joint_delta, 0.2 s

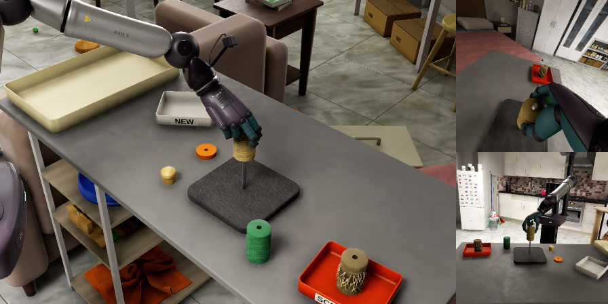R joints -60 50 -60 88 10 38 88, 646 121 185, 33 15 -93, 40 -92 -1, 43, tips 16 17 124, 25 73 125, 6 76 125, -10 43 56, -22 42 51. Torso joints 657. Base. Camera 371 -842 889, 19 78 -60, 97 -24 0

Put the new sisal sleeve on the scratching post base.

R512549529523521442519485t500527493i498487497m500486496r500499500l500500500 B500500500
